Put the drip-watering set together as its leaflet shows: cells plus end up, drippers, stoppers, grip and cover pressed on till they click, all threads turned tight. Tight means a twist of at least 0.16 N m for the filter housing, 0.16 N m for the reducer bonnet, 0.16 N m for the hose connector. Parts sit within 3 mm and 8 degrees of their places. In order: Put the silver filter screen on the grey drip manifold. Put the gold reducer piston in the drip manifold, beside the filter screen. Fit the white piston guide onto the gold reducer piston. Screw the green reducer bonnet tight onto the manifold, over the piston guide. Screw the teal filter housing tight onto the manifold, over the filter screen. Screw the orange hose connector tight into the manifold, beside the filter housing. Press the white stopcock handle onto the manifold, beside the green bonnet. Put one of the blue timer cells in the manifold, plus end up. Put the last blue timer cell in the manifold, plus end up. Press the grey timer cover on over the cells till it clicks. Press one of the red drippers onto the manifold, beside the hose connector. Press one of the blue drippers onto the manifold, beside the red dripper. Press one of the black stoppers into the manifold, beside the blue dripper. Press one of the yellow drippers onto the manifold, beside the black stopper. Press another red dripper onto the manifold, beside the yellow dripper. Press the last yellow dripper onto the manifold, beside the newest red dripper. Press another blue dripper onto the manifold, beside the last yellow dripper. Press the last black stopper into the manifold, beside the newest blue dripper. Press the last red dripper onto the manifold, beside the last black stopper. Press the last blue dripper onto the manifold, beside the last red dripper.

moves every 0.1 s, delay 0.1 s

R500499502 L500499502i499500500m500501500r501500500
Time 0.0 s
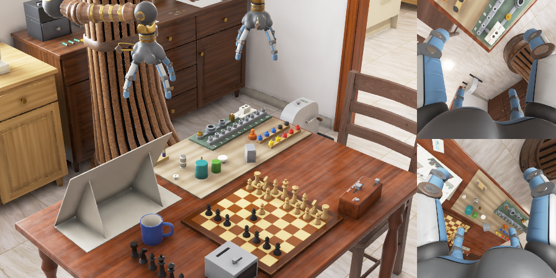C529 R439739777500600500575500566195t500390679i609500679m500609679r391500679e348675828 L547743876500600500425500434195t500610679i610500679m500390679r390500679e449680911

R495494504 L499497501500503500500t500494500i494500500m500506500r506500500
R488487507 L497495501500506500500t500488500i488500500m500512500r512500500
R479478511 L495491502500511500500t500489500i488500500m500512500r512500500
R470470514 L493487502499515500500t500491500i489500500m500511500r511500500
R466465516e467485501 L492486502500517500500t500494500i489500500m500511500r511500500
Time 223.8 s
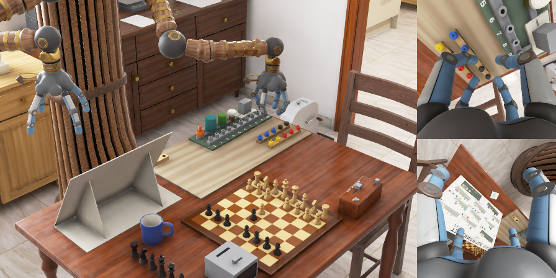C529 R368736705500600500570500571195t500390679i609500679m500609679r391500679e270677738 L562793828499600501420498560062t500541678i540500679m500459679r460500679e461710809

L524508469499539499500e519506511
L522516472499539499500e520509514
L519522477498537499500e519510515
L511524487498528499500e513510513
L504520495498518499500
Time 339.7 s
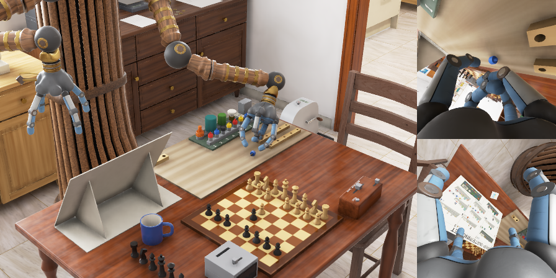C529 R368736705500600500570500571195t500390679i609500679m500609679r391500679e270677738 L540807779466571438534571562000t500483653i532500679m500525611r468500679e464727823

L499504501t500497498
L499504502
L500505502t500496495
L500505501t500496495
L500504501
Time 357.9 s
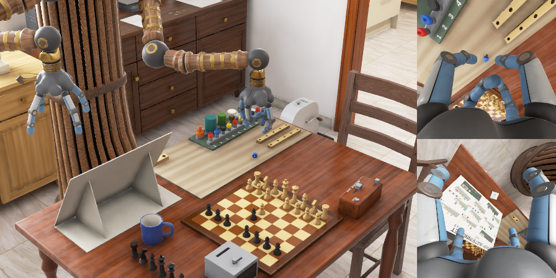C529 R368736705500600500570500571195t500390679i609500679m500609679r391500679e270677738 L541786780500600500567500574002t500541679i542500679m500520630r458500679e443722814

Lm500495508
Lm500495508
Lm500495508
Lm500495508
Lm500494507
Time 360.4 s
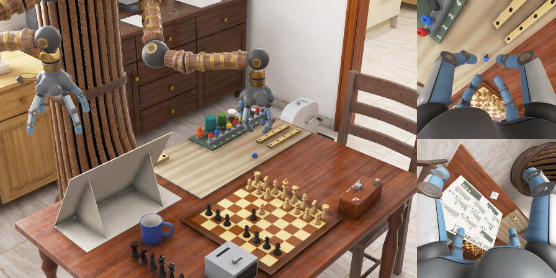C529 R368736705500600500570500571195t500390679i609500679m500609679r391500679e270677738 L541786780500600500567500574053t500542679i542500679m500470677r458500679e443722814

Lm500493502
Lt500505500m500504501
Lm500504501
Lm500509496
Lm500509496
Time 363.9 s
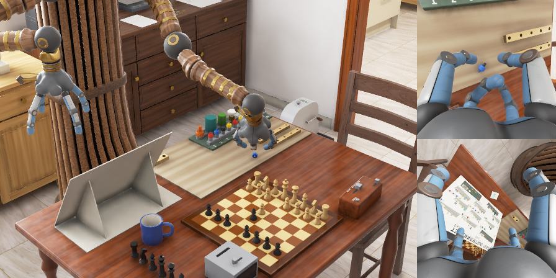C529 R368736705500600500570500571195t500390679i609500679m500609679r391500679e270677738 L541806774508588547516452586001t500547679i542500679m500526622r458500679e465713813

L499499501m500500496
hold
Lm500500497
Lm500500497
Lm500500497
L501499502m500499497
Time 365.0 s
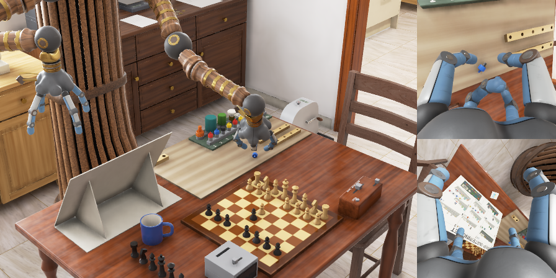C529 R368736705500600500570500571195t500390679i609500679m500609679r391500679e270677738 L541806774508588546516453587002t500547679i542500679m500526614r458500679e465713813

Lt500493501
Lt500492501i496500501r504500501
Lt500492500i494500499r506500499
Lt500492500i493500499r506500499
Lt500491500
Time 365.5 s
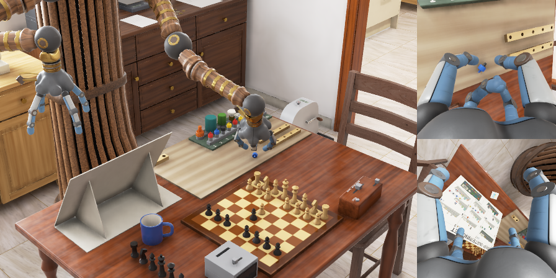C529 R368736705500600500570500571195t500390679i609500679m500609679r391500679e270677738 L541806774508588546516453587000t500538681i537500680m500526614r464500680e465713813

Lt500490499
Lt500489498
Lt500488496r501500500
Lt500488496
Lt500488495
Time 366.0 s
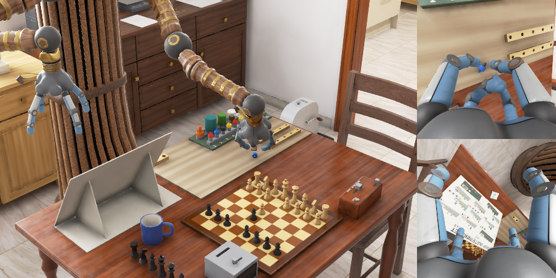C529 R368736705500600500570500571195t500390679i609500679m500609679r391500679e270677738 L541806774508588546516453587000t500521678i532500679m500526614r467500679e465713813

Lt500488495
Lt500489495
Lt500489495
Lt500489494
Lt500489494
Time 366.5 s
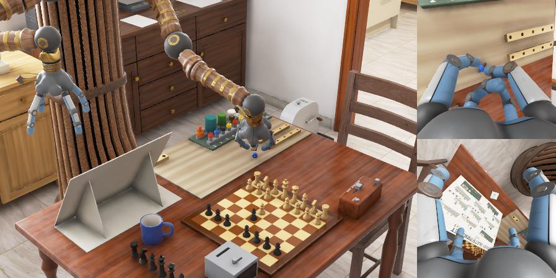C529 R368736705500600500570500571195t500390679i609500679m500609679r391500679e270677738 L541806774508588546516453587000t500503671i532500679m500526614r468500679e465713813

Lt500489493
Lt500490493
Lt500490493
Lt500491493
Lt500492494
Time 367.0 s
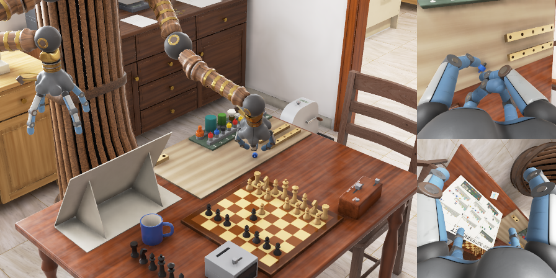C529 R368736705500600500570500571195t500390679i609500679m500609679r391500679e270677738 L541806774508588546516453587000t500489662i532500679m500525613r468500679e465713813

Lt500493493
Lt500496496m500502500
Lt500497497
L499501502t500497497
L498503502
L499505502t500497496
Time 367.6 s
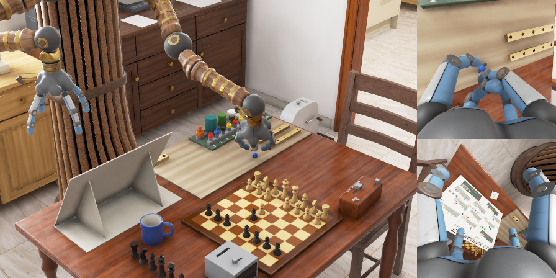C529 R368736705500600500570500571195t500390679i609500679m500609679r391500679e270677738 L541807774508588546516453587000t500485658i532500679m500523613r468500679e465713813

L499505502t500497496
L500504502t500496496
L499504502t500496495
L500504502t500496495
L500504502t500496495
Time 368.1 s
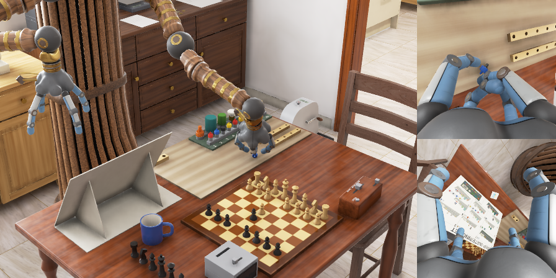C529 R368736705500600500570500571195t500390679i609500679m500609679r391500679e270677738 L541810774508588546516453587000t500484655i532500679m500524612r468500679e467713814

L500504502
L499504502t500496496
L499504502
L499503502t500497496
L499503502
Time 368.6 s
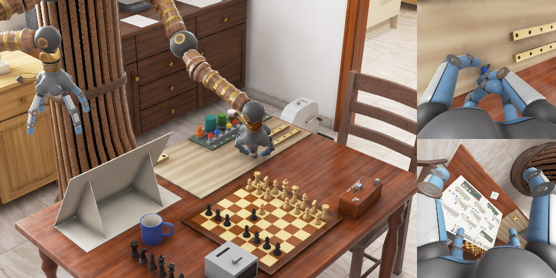C529 R368736705500600500570500571195t500390679i609500679m500609679r391500679e270677738 L541813774508588546516453587000t500483654i532500679m500523612r468500679e470712815

L499504502t500497496
Lt500496496
Lt500496495
hold
hold
Lt500497497
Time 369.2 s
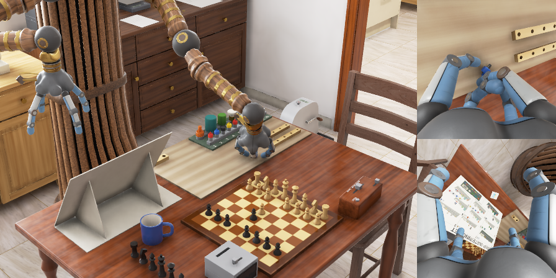C529 R368736705500600500570500571195t500390679i609500679m500609679r391500679e270677738 L541814773508588546516453587000t500483651i532500679m500524612r468500679e473712815

hold
L498498503t500497498
Lt500497498
L499499503t500497499
hold
Lt500496495
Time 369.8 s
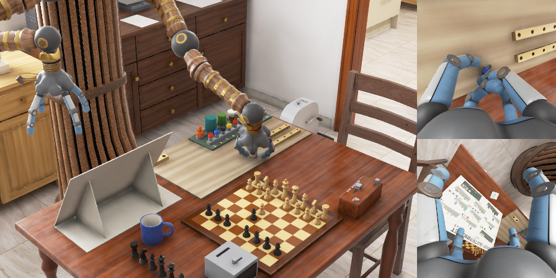C529 R368736705500600500570500571195t500390679i609500679m500609679r391500679e270677738 L541814774508588546516453587000t500484654i532500679m500524612r468500679e472712815

Lt500496495
L499498502
Lt500496496r499499500
L499498503500500499500r499500500
L499498503t500497497
Lt500497498
Lt500497498
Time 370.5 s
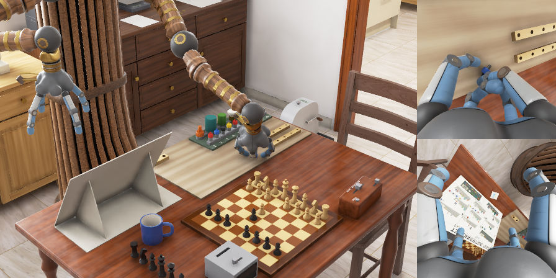C529 R368736705500600500570500571195t500390679i609500679m500609679r391500679e270677738 L541814774509588546516453587000t500483653i532500679m500524612r467500679e471713815

Lt500497499
Lr501500500
Lt500496495i496500500r504500500
Lt500496495
Li496500500r504500500
Lt500496495i496500500r504500500
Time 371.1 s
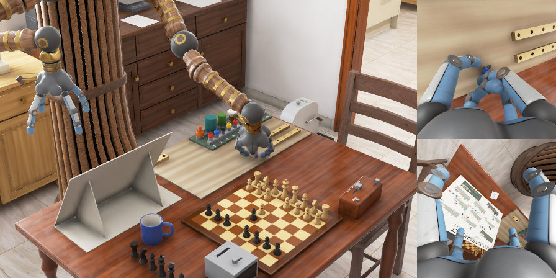C529 R368736705500600500570500571195t500390679i609500679m500609679r391500679e270677738 L541814774509588546516453587000t500483653i530500679m500524612r470500679e471713815

Lt500496496i496500500r504500500
Li496500500r504500500
Lt500497497i496500500r504500500
Li496500500r504500500
Lt500497496i496500500r504500500
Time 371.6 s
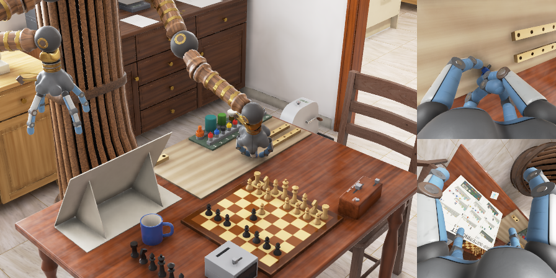C529 R368736705500600500570500571195t500390679i609500679m500609679r391500679e270677738 L541814774509588546516453587000t500483653i524500679m500524612r475500679e471713815

Li496500500r504500500
Lt500497496i496500500r504500500
Lt500497496i496500500r504500500
Lt500496496i496500500r504500500
Lt500496495i496500500r504500500
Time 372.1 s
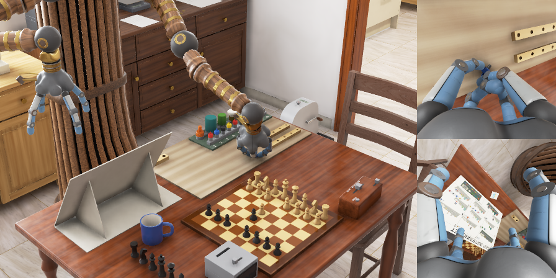C529 R368736705500600500570500571195t500390679i609500679m500609679r391500679e270677738 L541814774509588546516453587000t500483651i519500680m500524612r480500679e471713815

Li496500500r504500500
Lt500497496
Lt500497497i496499499r504500499
Lt500497498r504500500
Lt500497498i495499499
Lt500497499r505499499
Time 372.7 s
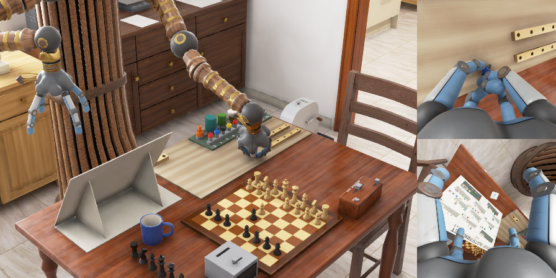C529 R368736705500600500570500571195t500390679i609500679m500609679r391500679e270677738 L541814774509588546516453587000t500483652i518500681m500525612r482500682e471713815

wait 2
L499499503
L499498503
L499496503
L499494503
L499490502
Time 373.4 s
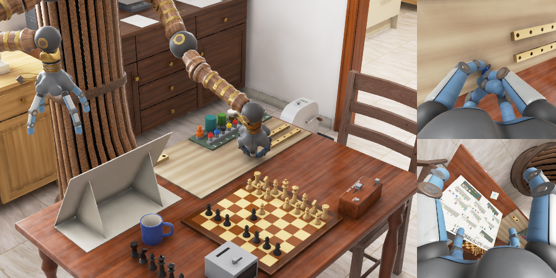C529 R368737705500600500570500571195t500390679i609500679m500609679r391500679e270677738 L541813774509588546516453587000t500483653i518499682m500524612r482499682e470713815

L499487502e494496495
L499485502
L499485502
L499488502
L500492502
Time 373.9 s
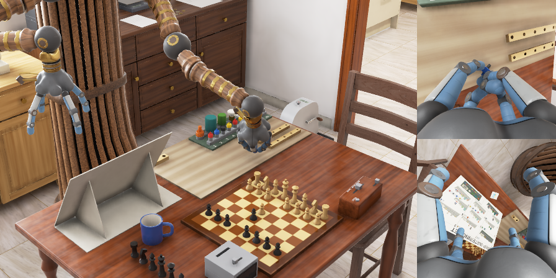C529 R368736705500600500570500571195t500390679i609500679m500609679r391500679e270677738 L541807774509588546516453587000t500483653i518499682m500524612r482499682e464713813

L500496502
L500498502
hold
hold
hold
hold
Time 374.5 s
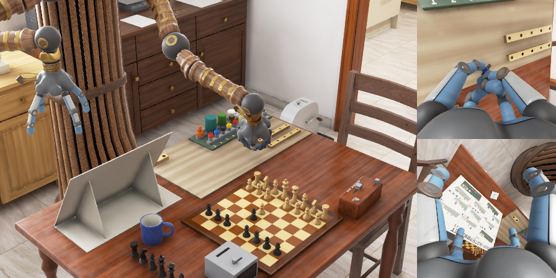C529 R368736705500600500570500571195t500390679i609500679m500609679r391500679e270677738 L541805774509588546516453587000t500483653i518499682m500524612r482499682e463713812

hold
L500499501
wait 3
L500491503496500501500
L500482506493501503500
L501480514491501504500
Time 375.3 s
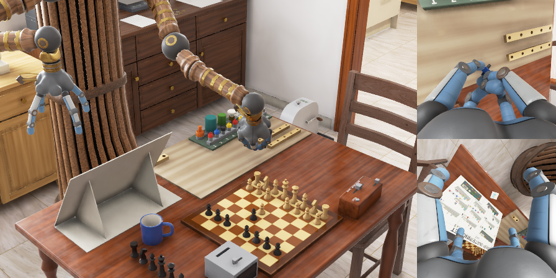C529 R368736705500600500570500571195t500390679i609500679m500609679r391500679e270677738 L541804774508589544516455588000t500483653i518499682m500524612r482499682e461714812

L503482521489501504500
L505486527487501504500e479510503
L506490533486501504500e483510504
L507494537485501505500
L507497538485501505500
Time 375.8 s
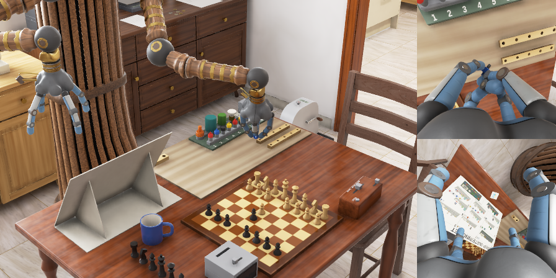C529 R368736705500600500570500571195t500390679i609500679m500609679r391500679e270676738 L542795784502597523521477595000t500483653i518499682m500523612r482499682e447721813

L506499538484502505500
L507500538484502505500
L507500539484501505500e511505506
L507500539484501505500e515503505
L507500538484501505500e519503507
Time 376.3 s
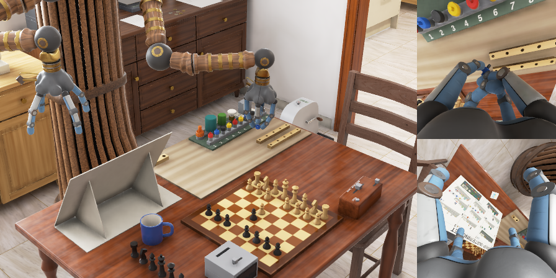C529 R368736705500600500570500571195t500390679i609500679m500609679r391500679e270677738 L546795803494600492524509597000t500483653i518499682m500524612r482499682e447727818

L507500538484502505500e524504509
L507500538483502505500e527503510
L507501538483501505500e530503512
L507501538483501504500e533503515
L507501538484501504500e534503518
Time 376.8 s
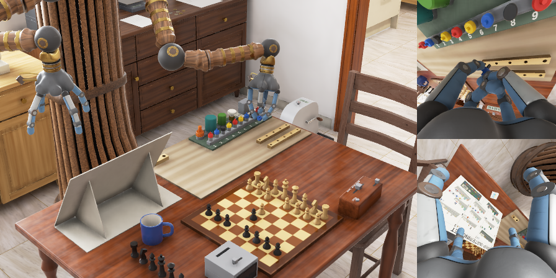C529 R368736705500600500570500571195t500390679i609500679m500609679r391500679e270677738 L549795822485592463525540588000t500483654i518499682m500524612r482499682e459729824

L507501537484501504500e540492512
L506501535485501504500e552471500
L506501532486501504500e561456497
L505501532486501503500e566454507
L506500533486502503500e567457521
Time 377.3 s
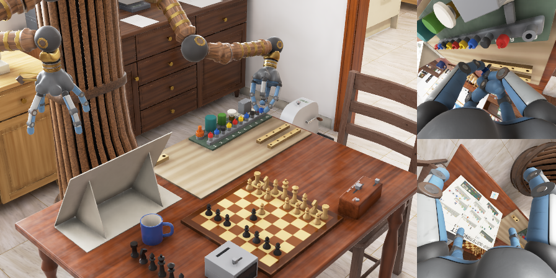C529 R368736705500600500570500571195t500390679i609500679m500609679r391500679e270677738 L553795840478575438523566572000t500483653i518499682m500524612r482499682e484719828

L506500534486502504500e564464533
L506500534487502504500e558471543
L505502533487501503500e550480550
L506505532486501503500e543488559
L505509527488501503500e532498557
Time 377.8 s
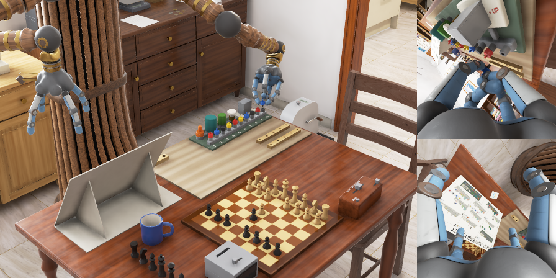C529 R368736705500600500570500571195t500390679i609500679m500609679r391500679e270677738 L556795857474554420520584550000t500483653i518499682m500524612r482499682e517702847

L503513517492501502500e516507542
L501514507495501501500
L499508502
L499502501
hold
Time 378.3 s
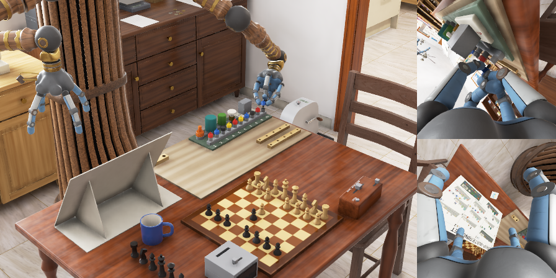C529 R368736705500600500570500571195t500390679i609500679m500609679r391500679e270677738 L557801864471540413517592536000t500484653i518499682m500524612r482499682e525705867

hold
hold
hold
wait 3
L499500500
hold
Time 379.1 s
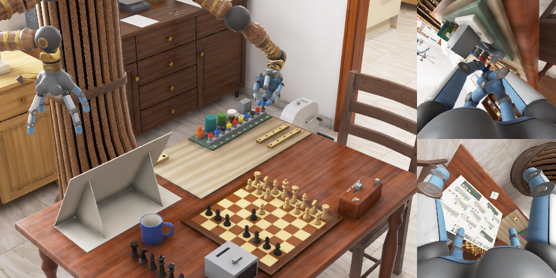C529 R368736705500600500570500571195t500390679i609500679m500609679r391500679e270677738 L557801864471540413518591537000t500483653i518499682m500524611r482499682e525704867

hold
L500500501
hold
hold
L500500501503500500500
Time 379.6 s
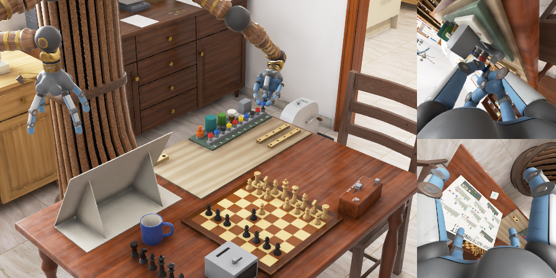C529 R368736705500600500570500571195t500390679i609500679m500609679r391500679e270677738 L557801864471540413518591537000t500483653i518499682m500524612r482499682e525705867

L500500500506500501500
L500500500505500501500
L500501500
L500502501501500500500
L500502501
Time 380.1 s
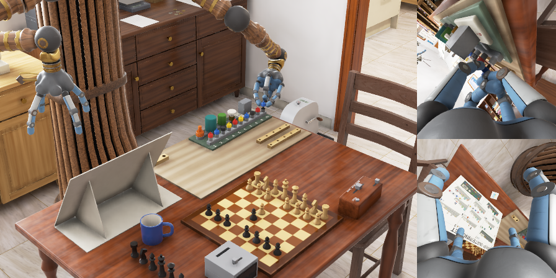C529 R368736705500600500570500571195t500390679i609500679m500609679r391500679e270677738 L557802864471545416517589542000t500483653i518499682m500524612r482499682e525703864

L499502501
L499502501
L500501501
L500501501
hold
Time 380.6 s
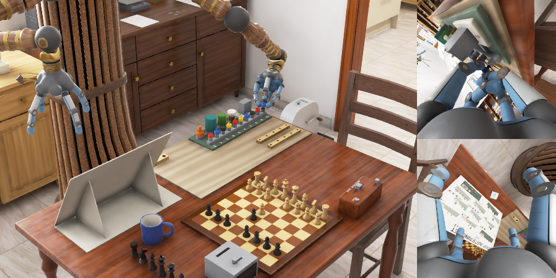C529 R368736705500600500570500571195t500390679i609500679m500609679r391500679e270677738 L557803864471546416517589543000t500483653i518499682m500524611r482499682e524704864

hold
hold
hold
hold
L500500501
L500501501
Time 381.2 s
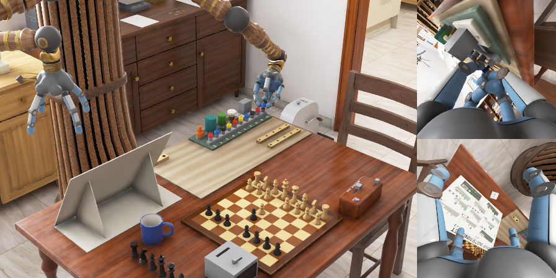C529 R368736705500600500570500571195t500390679i609500679m500609679r391500679e270677738 L557803864471546416517589543000t500483653i518499682m500524612r482499682e524704864

L500502501
L499502501
L499502501
L499503501
L500502501
